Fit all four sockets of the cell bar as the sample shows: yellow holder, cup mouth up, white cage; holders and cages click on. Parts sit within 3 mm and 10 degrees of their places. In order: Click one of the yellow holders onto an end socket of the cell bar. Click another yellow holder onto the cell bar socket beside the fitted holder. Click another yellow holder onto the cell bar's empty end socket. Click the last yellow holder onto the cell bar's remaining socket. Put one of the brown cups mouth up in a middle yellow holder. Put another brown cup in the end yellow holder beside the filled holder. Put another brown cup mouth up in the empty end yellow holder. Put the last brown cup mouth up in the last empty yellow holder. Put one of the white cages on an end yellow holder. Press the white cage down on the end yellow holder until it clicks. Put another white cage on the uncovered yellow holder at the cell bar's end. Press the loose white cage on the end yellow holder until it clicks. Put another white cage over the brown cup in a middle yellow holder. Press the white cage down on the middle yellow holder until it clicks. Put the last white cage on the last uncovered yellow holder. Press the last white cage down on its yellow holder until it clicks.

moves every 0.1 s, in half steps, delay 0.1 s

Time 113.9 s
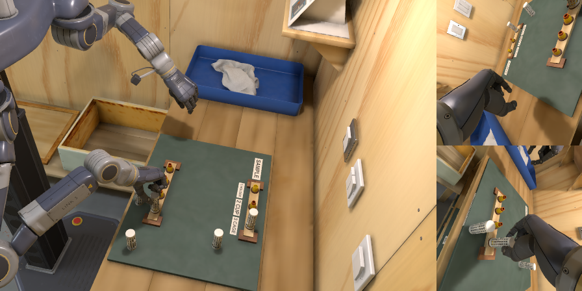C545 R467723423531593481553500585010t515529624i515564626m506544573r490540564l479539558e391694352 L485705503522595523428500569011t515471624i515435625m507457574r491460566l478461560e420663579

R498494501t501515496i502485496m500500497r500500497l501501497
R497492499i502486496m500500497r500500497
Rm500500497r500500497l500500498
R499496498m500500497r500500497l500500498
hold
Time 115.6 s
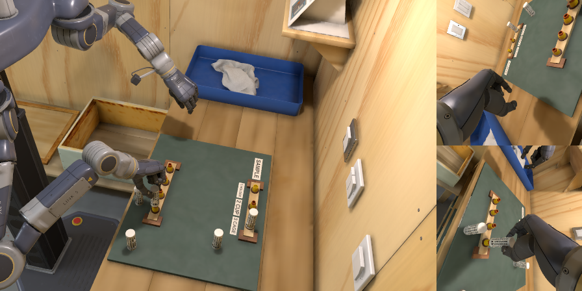C545 R467715423531593481553500585010t516529624i515563626m507545563r490543556l478542551e396692351 L485705503522595523428500569011t515471624i515435625m507457574r491460566l478461560e420663579

R505484529
R505494534500502500500
R504500528
R501506527
R504510532
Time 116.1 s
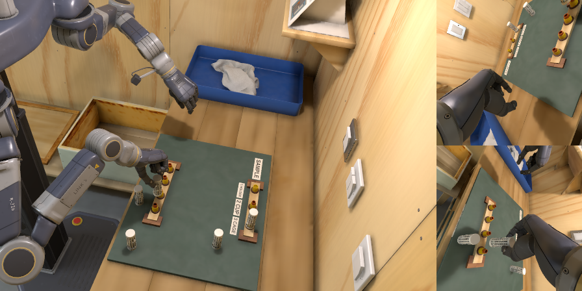C545 R469711429531593480553500585010t516529624i515563626m507545563r490543556l478542551e405692354 L485705503522595523428500569011t515471624i515435625m507457574r491460566l478461560e420663579

R504512532499502498500
R502514524
R499512512502500499500
hold
R497500499
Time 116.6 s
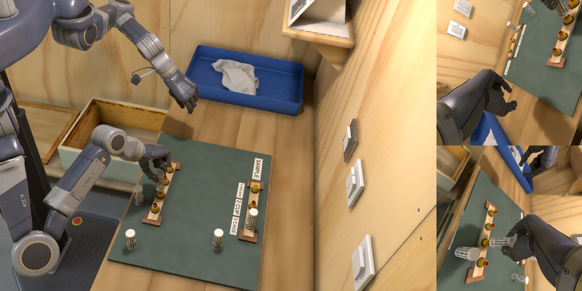C545 R470715437531593480554500584010t516529624i515563626m507545563r490543556l478542551e410694359 L485705503522595523428500569011t515471624i515435625m507457574r491460566l478461560e420663579

hold
hold
hold
R498506496
R497512495
R495516496
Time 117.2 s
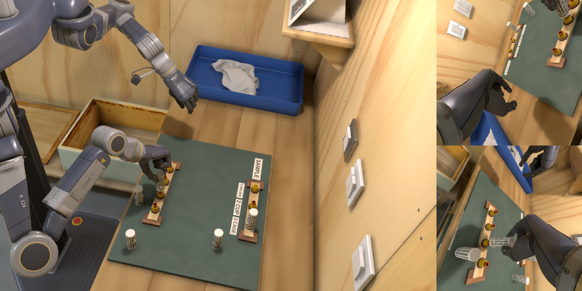C545 R470716436532593481554499584010t516529624i515563626m507545563r490543556l478542551e409695359 L485705503522595523428500569011t515471624i515435625m507457574r491460566l478461560e420663579

R497518499
R497518499
R497518499
R497516499
R497514499
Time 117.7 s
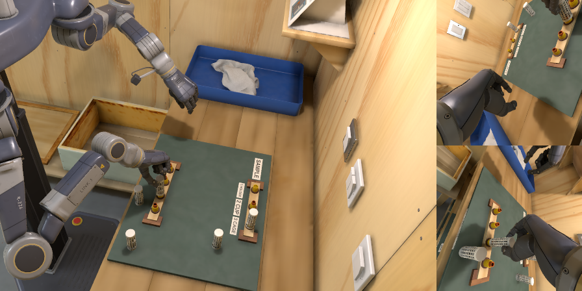C545 R470721436532593481554499584010t516529624i515563626m507545563r490543556l478542551e405696359 L485705503522595523428500569011t515471624i515435625m507457574r491460566l478461560e420663579

R499508498
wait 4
Rt500507498i501492498
Rt500499500i500499500
Rt500498500i500502500
Rt500498500i500503500
Rt500497500i500504500
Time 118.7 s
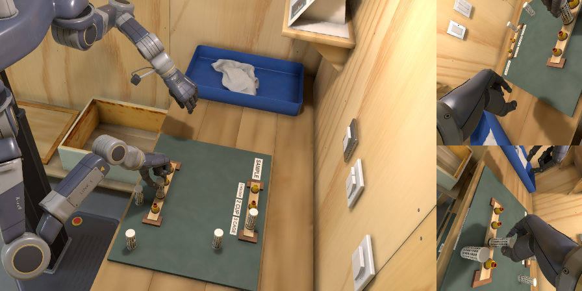C545 R470723436532593481554499584012t515527625i515564626m507545563r490543556l478542551e404697359 L485705503522595523428500569011t515471624i515435625m507457574r491460566l478461560e420663579

Rt500493500i500508500m500500502r500499502l500499501
Rt500495500i500506500m500499506r500496503l501498505
Rm500498508r500499505l500498503
Rm500499508r500499503l501498505
Rr500501505l500499504
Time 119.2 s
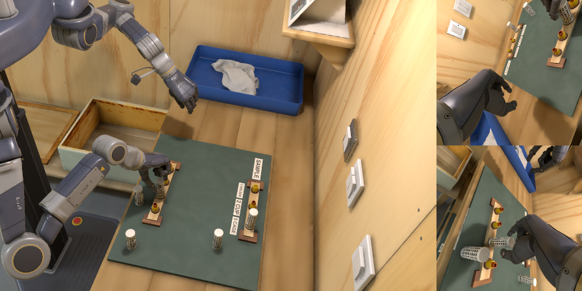C545 R470723436532593481554499584021t515522624i515572626m507544568r490540559l478540554e404697359 L485705503522595523428500569011t515471624i515435625m507457574r491460566l478461560e420663579

R499504498m499500503l501499504
R500512496r500501503l500500502
R499518494r500500502l500500502
R498518496l500500501
R497518495
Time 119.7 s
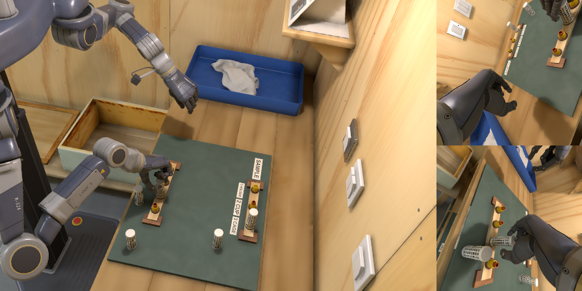C545 R470725435532593481554499584022t515521624i515572626m506543574r490541564l478539559e402697358 L485705503522595523428500569011t515471624i515435625m507457574r491460566l478461560e420663579

R496522493r500499501
R494530489m500500502
R492538486m500500503
R492542486m500500503
hold
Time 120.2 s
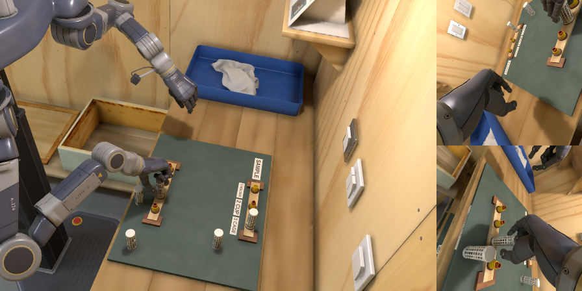C545 R470727435534592483554496584022t515521624i515573626m506545570r490540566l478539560e399698358 L485705504522595523428500569011t515471624i515435625m507457574r491460566l478461560e420663579

R493534488
R496522493m500498505
R498510496m500498506e517496502
R499498498m500498506e519494501
R499488503m500498506e518496504
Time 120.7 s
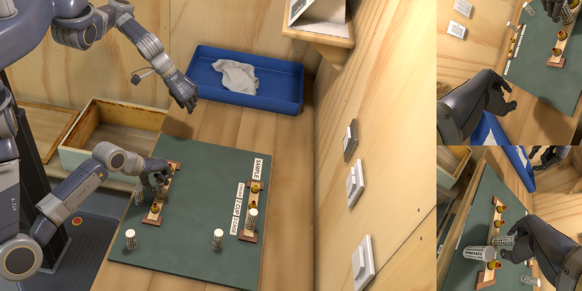C545 R470727435532593482554497584023t515521624i515573626m507545572r490540566l478539560e400698358 L485705503522595523428500569011t515471624i515435625m507457574r491460566l478461560e421663579

R497480506m499498505e518496504
R495480507499500498500m500499501
Rm500501498
R497496499m500501497
hold
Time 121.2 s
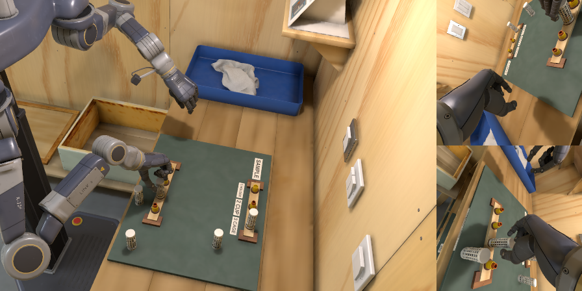C545 R470723436532593481554499584021t515521624i515573626m506543577r490540566l478539560e404697359 L485705503522595523428500569011t515471624i515435625m507457574r491460566l478461560e420663579

Rm500500499
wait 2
Rt500505500i500494500
hold
Rt500505500i500493500
Rt500505500i500493500
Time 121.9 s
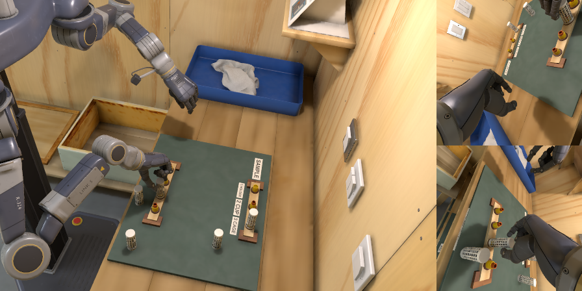C545 R470723436532593481554499584016t515524624i515569626m506543575r490540566l478539560e404697359 L485705503522595523428500569011t515471624i515435625m507457574r491460566l478461560e420663579

Ri500493500
Rt500504500i501493500
Rt500504499i501495498m500500499
Rt500510497i501490496m500500497r500500498l501500498
Rt501515495i502486494r500500497
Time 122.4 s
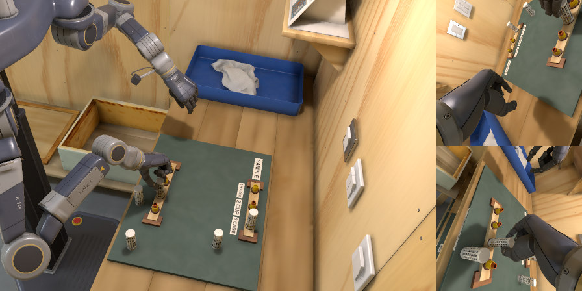C545 R470723436532593481554499584011t515527625i516563626m506543574r490540566l478539560e404697359 L485705503522595523428500569011t515471624i515435625m507457574r491460566l478461560e420663579

Rt501515495m500500497l501501497
R497498499t501515496i502486496m500500497r500500497
R497494499m500500497r500500497l501500497
R500492500m500500497l500500498
R498492501m500500497r500500497l500500498
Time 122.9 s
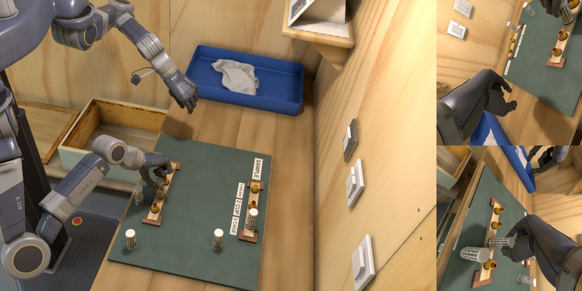C545 R470723436532593481554499584009t515528624i515562626m507544570r490540562l479540556e404697359 L485705503522595523428500569011t515471624i515435625m507457574r491460566l478461560e420663579

R497496499m500500497l500500498
hold
Rm500500497r500501498l500501498
hold
hold
R497488499m500501498r499501499l500501499
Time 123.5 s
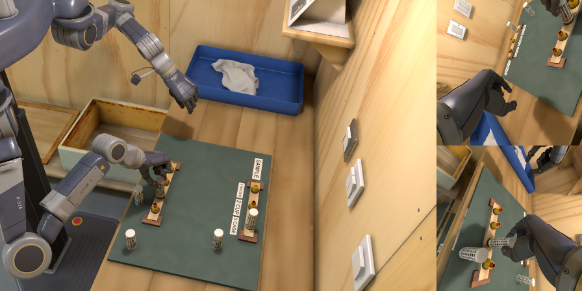C545 R470722436532593481554499584010t515528624i515562626m507544564r491541558l479541552e405696359 L485705503522595523428500569011t515471624i515435625m507457574r491460566l478461560e420663579

R497478499
R497472499
R498468501r500501499
R499466503
R500468509
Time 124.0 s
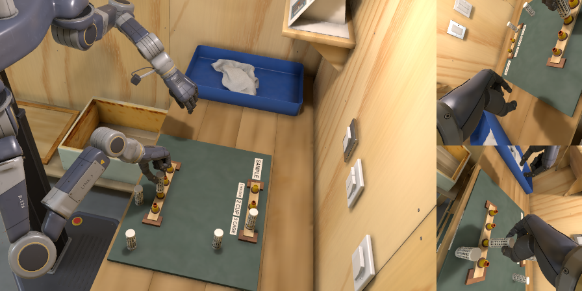C545 R470715436532593481554499584010t515528624i515562626m507545563r490542556l478541551e408695359 L485705503522595523428500569011t515471624i515435625m507457574r491460566l478461560e420663579

R502478520500494500500
R504490528500486500500
R502498524500486500500
R500502516500486500500
R499502512502488499500
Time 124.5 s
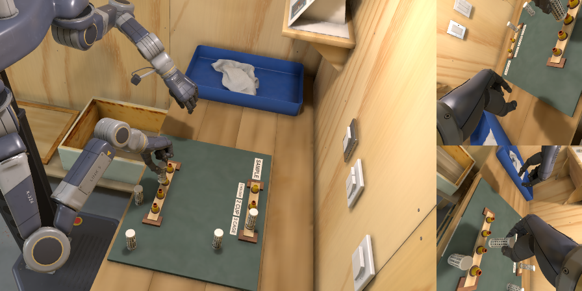C545 R471711442533593483546499589010t515528624i515562626m507545563r490542556l478541551e415692361 L485705503522595523428500569011t515471624i515435625m507457574r491460566l478461560e420663579

R499502512502490499500
R501506518500486500500
R503510526500484500500
R503514526500490500500
R501514518
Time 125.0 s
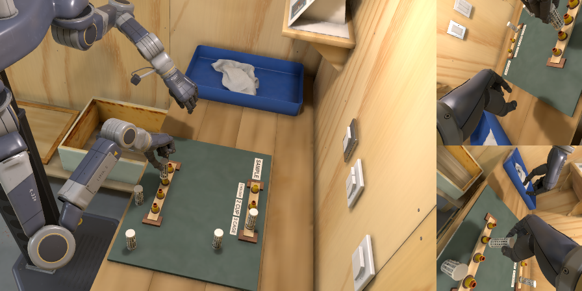C545 R472713448535593488535499594010t515528624i515562626m507545563r490542556l478541551e418691361 L485705503522595523428500569011t515471624i515435625m507457574r491460566l478461560e420663579

R499508510
hold
hold
hold
hold
R499506498
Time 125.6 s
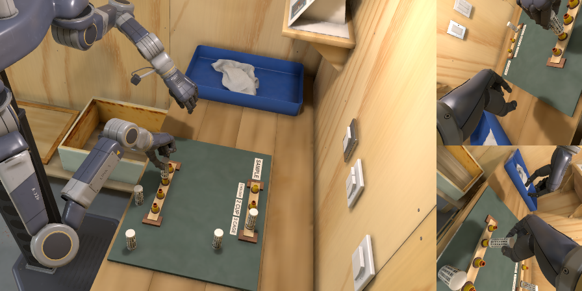C545 R472715450535593488534499594010t515528624i515562626m507545563r490542556l478541551e419692363 L485705503522595523428500569011t515471624i515435625m507457574r491460566l478461560e420663579

R501514497502500499500
R498518496e490504494
R496518497
R497518499
R497516499502500499500
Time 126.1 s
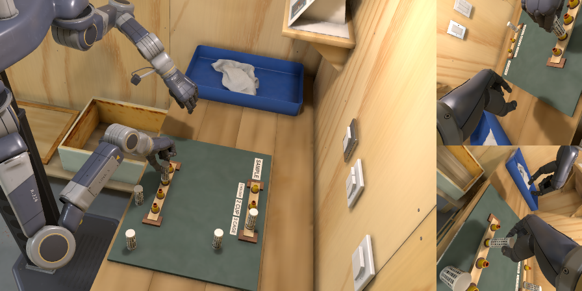C545 R472719450536593489534498594010t515528624i515562626m507545563r490542556l478541551e417693362 L485705503522595523428500569011t515471624i515435625m507457574r491460566l478461560e420663579

R497516499
R499514498
hold
R497502499
hold
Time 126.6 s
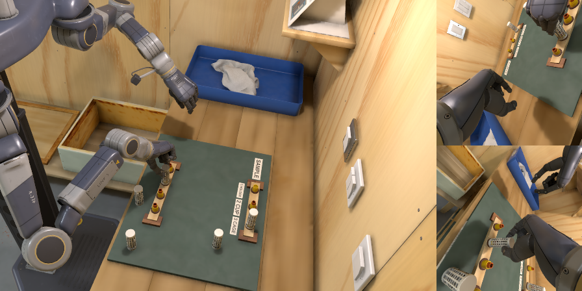C545 R473723449536593489534497594010t515528624i515562626m507545563r490542556l478541551e415695362 L485705503522595523428500569011t515471624i515435625m507457574r491460566l478461560e420663579

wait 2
Rt500507498i501492498
Rt499500500i500499500
Rt500498500i500501500
Rt500497500i500503500
Rt501497500i500504500
Rt500493500i500509500m500500502r500499502l500499501
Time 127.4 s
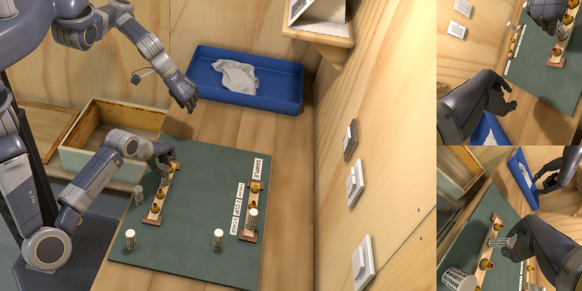C545 R472723450536593489534497594014t515526624i515564626m507545563r490542556l478541551e414695362 L485705503522595523428500569011t515471624i515435625m507457574r491460566l478461560e420663579

Rt500496500m500497504r500497503l500499504
Ri500505499m500498508r500499506l500499503
Rm500499507r500499504l501498504
Rm499501506r500500503l501499504
R499504498m499501504r500500502l501499504
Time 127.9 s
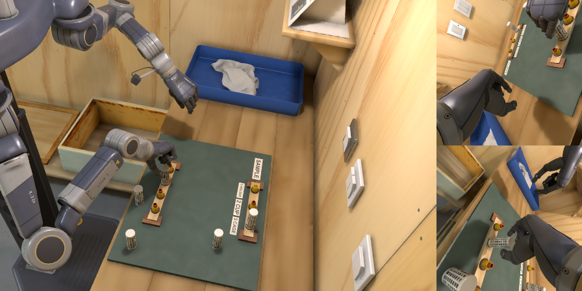C545 R472723450536593489534497594021t515521624i515572625m507542570r490540561l478540555e414695362 L485705503522595523428500569011t515471624i515435625m507457574r491460566l478461560e420663579

R500512496r500500502
R499518494r500500502l500500502
R497518495r500500502
R497518495r500500502
R497522490
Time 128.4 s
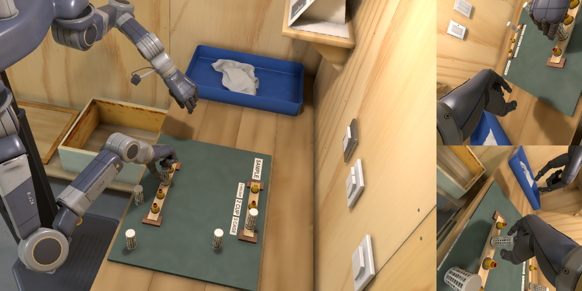C545 R473726449536593490534497594022t515521624i515573625m506543573r490540565l479539559e412696362 L485705503522595523428500569011t515471624i515435625m507457574r491460566l478461560e420663579

R496530488m500500502
R495538487
R496542484m500499504
Rm500498505
R495534487m500498506
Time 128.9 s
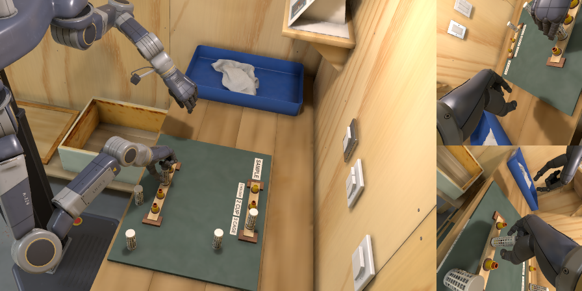C545 R473727449538592492534494594023t515521624i515573625m506545570r490540566l479539560e409697361 L485705504523595523428500569011t515471624i515435625m507457574r491460566l478461560e420663579

R498522492
R498512496m500497506
R499500498
R498490501m500498505
R496480505
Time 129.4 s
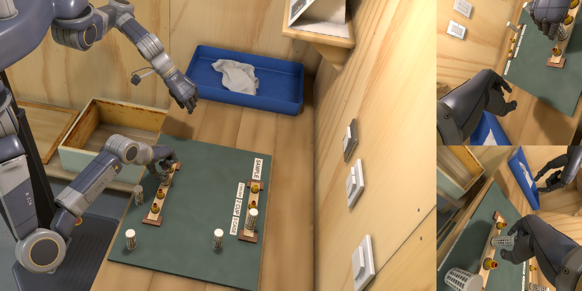C545 R473726449536593490534497594022t515521624i515573625m507543574r490540566l479539560e412696362 L485705503522595523428500569011t515471624i515435625m507457574r491460566l478461560e421663579

R494480506
Rm500502498
R497496499m500502497
hold
hold
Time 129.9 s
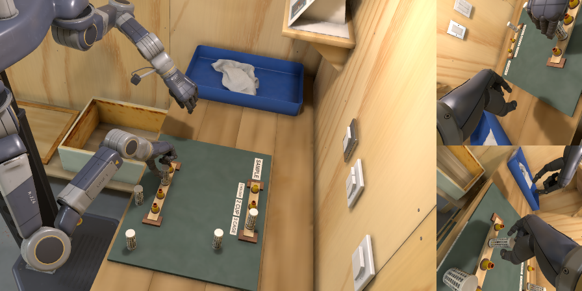C545 R472723450536593489534497594022t515521624i515573625m507543575r490540566l479539560e414696363 L485705503522595523428500569011t515471624i515435625m507457574r491460566l478461560e420663579

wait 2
Rt500504500i500497500
Ri500496500
Rt500504500
Rt500504500i500496500
Ri500496500
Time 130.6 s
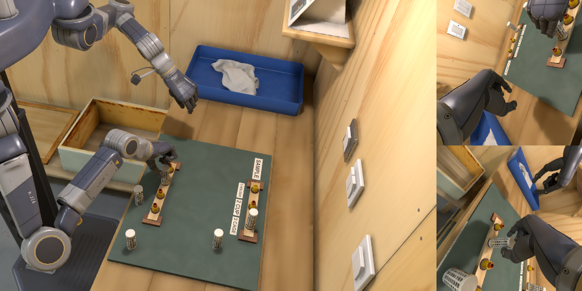C545 R472723449536593489534497594016t515525624i515569625m507544574r490540566l479539560e414695363 L485705503522595523428500569011t515471624i515435625m507457574r491460566l478461560e420663579

Rt500503500
Rt500504500i500496500
Ri500496500
Rt500501500i500496500
Rt500504499i500496499m500500499
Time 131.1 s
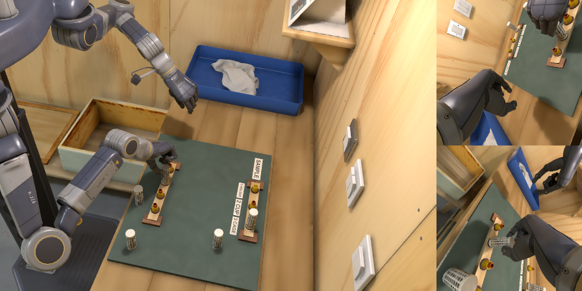C545 R472723449536593489534497594011t515529624i515565626m507544574r490540566l479539560e414695363 L485705503522595523428500569011t515471624i515435625m507457574r491460566l478461560e420663579

Rt500509497i501492497m500500497r500500498l500500498
Rt501515496i502488496r500500497l501500497
Rm500500497
R497496499i502487496m500500497r500500497l501501497
R497492499m500500497r500500497
R497492499m500500497l500500498
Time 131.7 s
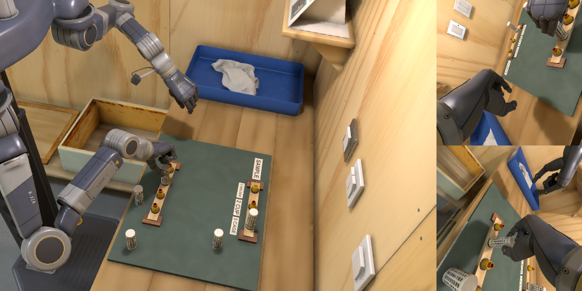C545 R472723449536593489534497594009t515530624i515564625m507544571r490540563l479539557e414695363 L485705503522595523428500569011t515471624i515435625m507457574r491460566l478461560e420663579

R497494499m500500497r500500497l500500498
hold
Rm500500497r500501497l500501498
hold
Rm500500497l500501498
hold
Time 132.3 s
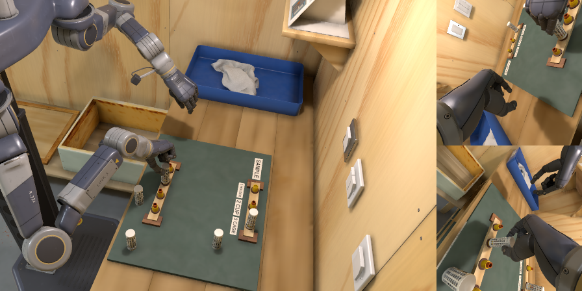C545 R472722449536593489534497594009t515530624i515564625m507544565r490541558l479541553e415695363 L485705503522595523428500569011t515471624i515435625m507457574r491460566l478461560e420663579

Rm500501498r499501499
R499498498
R499490498
R497478499r500501499l500501499
R498472501
R498468501
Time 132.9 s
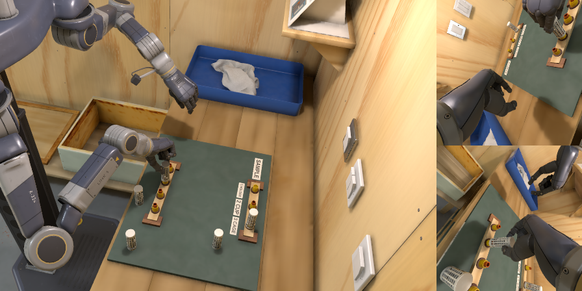C545 R472719449536593490534497594009t515530624i515564625m507545563r490542556l478542551e416694363 L485705503522595523428500569011t515471624i515435625m507457574r491460566l478461560e420663579

R499466503
R499468510
R501478522500494500500
R504492532500488500500
R505500527499488498500
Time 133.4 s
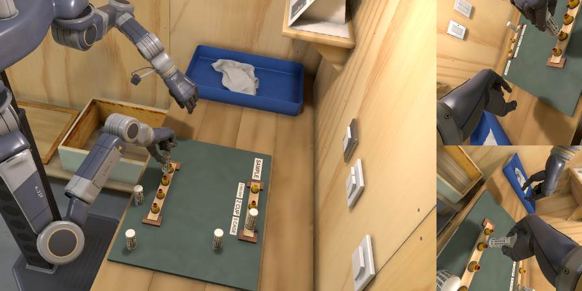C545 R473711453536593491531498595009t515530624i515564625m507545563r490542556l478542551e422691364 L485705503522595523428500569011t515471624i515435625m507457574r491460566l478461560e420663579

R502502520500488500500e516488505
R502506521502488499500e515488508
R504510528502488499500
R504514528500490500500
R501514522
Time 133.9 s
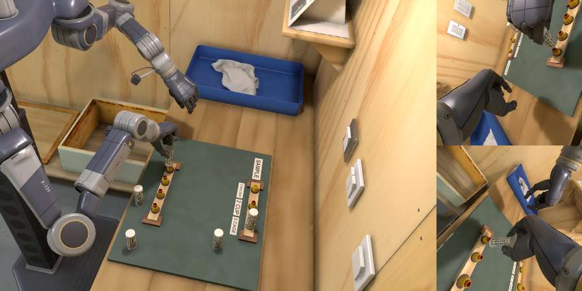C545 R475713461537593495520497598009t515530624i515564625m507545563r490542556l478542551e428688367 L485705503522595523428500569011t515471624i515435625m507457574r491460566l478461560e420663579

R499508510
R498502501
hold
hold
hold
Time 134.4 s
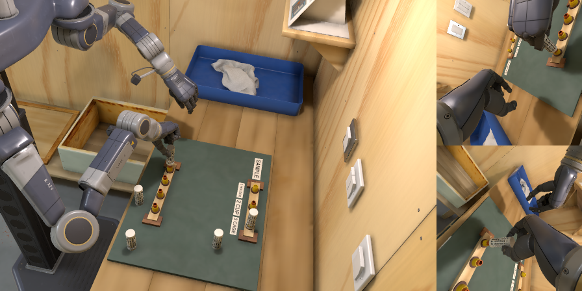C545 R475715463537593495519498598009t515530624i515564625m507545563r490542556l478542551e429689370 L485705503522595523428500569011t515471624i515435625m507457574r491460566l478461560e420663579

R496506497
R495512496
R497516495
R498518496
R496518497502500499500
R497518499
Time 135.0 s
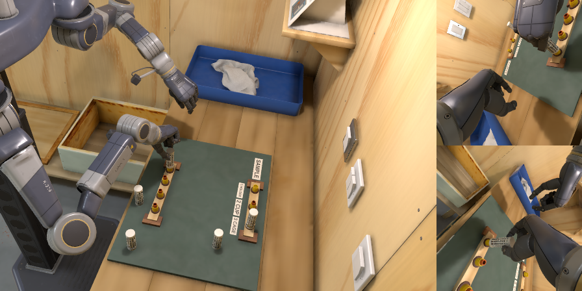C545 R475719463537593495519498598009t515530624i515564625m507545563r490542556l478542551e427690369 L485705503522595523428500569011t515471624i515435625m507457574r491460566l478461560e420663579

R499516498
R499514498
hold
R497502499
hold
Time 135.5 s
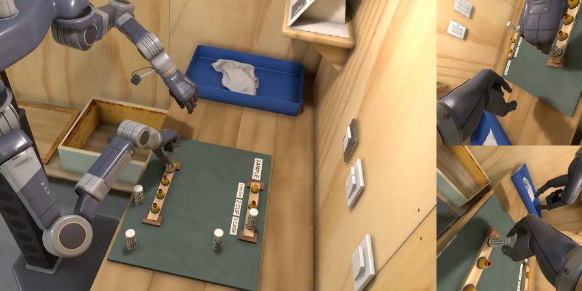C545 R475723463537593496519497598009t515530624i515564625m507545563r490542556l478542551e424693369 L485705503522595523428500569011t515471624i515435625m507457574r491460566l478461560e420663579

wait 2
Rt501507498i501494498
Rt499500500i500499500
Rt500498500i500501500
Rt500497500i500503500
Rt500497500i500504500
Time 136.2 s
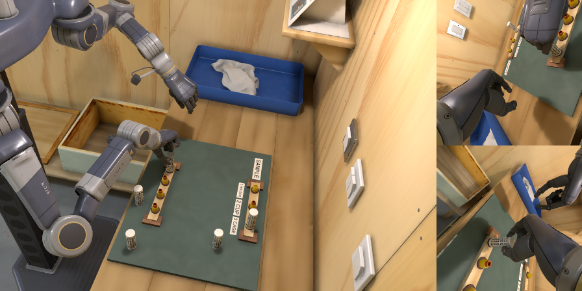C545 R475723463537593496519497598012t515528624i515565625m507545563r490542556l478542551e424693369 L485705503522595523428500569011t515471624i515435625m507457574r491460566l478461560e420663579

Rt500494500i500506500m500499503r500499502l500499501
Rm500499507r500497503l501497503
Rm500498507r500499506l500499504
Rm499499507r500499504l500499503
Rm499500505r500500503l501499506
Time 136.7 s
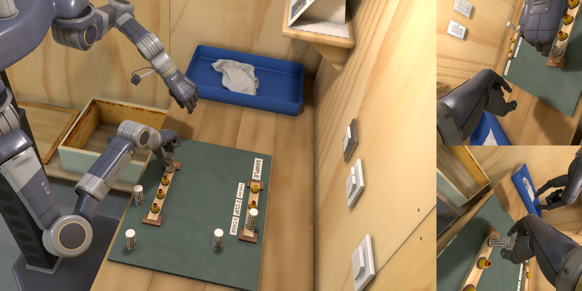C545 R475723463537593496519497598020t515522624i515572625m507543569r490540560l478540554e424693369 L485705503522595523428500569011t515471624i515435625m507457574r491460566l478461560e420663579

R498504496r500500502
R500512496r500500502
R501516497r500500502
R499518498m500500501r500500502
R497520495r500500502
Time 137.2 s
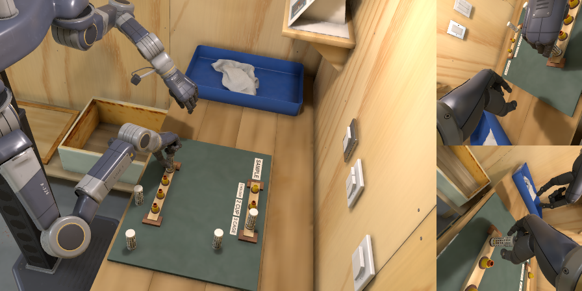C545 R475726462537593496519497598021t515522624i515572625m506543573r490540564l479539559e423693369 L485705503522595523428500569011t515471624i515435625m507457574r491460566l478461560e420663579

R497522490r500500502
R500532487
R501538486m500500503
R499542485m500500503
Rm500500504
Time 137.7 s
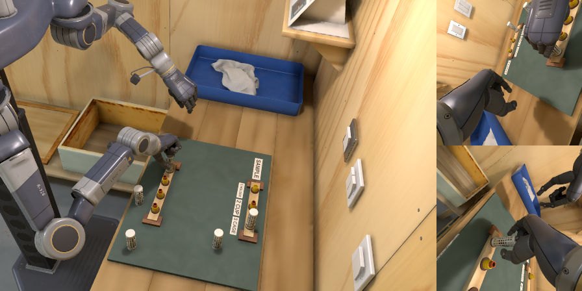C545 R475727462539592499519494598022t515522624i515572625m506545570r490540566l479539559e421695368 L485705504523595523428500569011t515471624i515435625m507457574r491460566l478461560e420663579

R500534487
R500522491
R500510496m499498505
R499498498m499498505
R498488501m500498505
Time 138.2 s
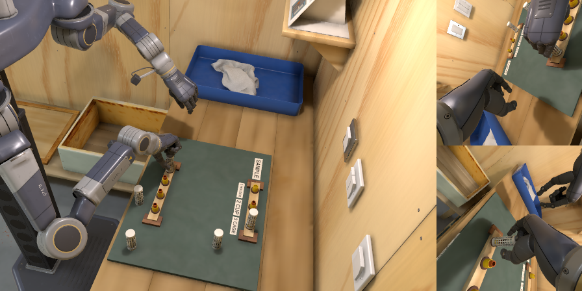C545 R475726462538593497519496598022t515522624i515572625m506545572r490540566l479539559e422695369 L485705503522595523428500569011t515471624i515435625m507457574r491460566l478461560e421663579

R496480505m500498505
R493478504m500499501
Rm500500499
Rm500501497
Rm500501499
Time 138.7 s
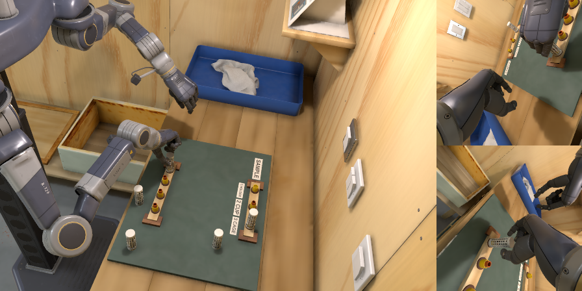C545 R475723463537593496519497598021t515522624i515572625m506543576r490540566l479539559e424693370 L485705503522595523428500569011t515471624i515435625m507457574r491460566l478461560e420663579

Rm500501499
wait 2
R497480499e512486498
R495460496e518478495
R486452483501504502500e509482488
R475450466499506503500
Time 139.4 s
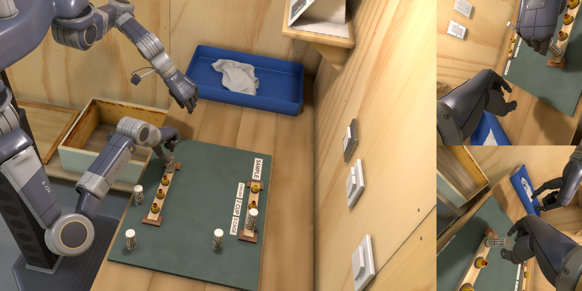C545 R475719463537593496519497598021t515522624i515572625m506544574r490540566l479539559e426691369 L485705503522595523428500569011t515471624i515435625m507457574r491460566l478461560e420663579

R465464448499510503500
R460482438500512504500
R464494447499512507500
R472500461498510505500
R479502470499506503500
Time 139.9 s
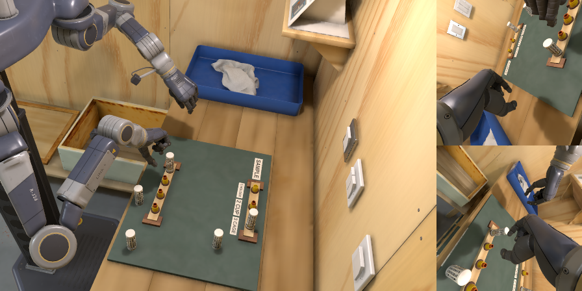C545 R466711450533594492528498596021t515522624i515572625m506544574r490540566l479539559e418691361 L485705503522595523428500569011t515471624i515435625m507457574r491460566l478461560e420663579

R480504472499506503500
R472506461500510504500
R464510447501512506500
R461518441498510505500e424502468
R463524447497508504500e423496471
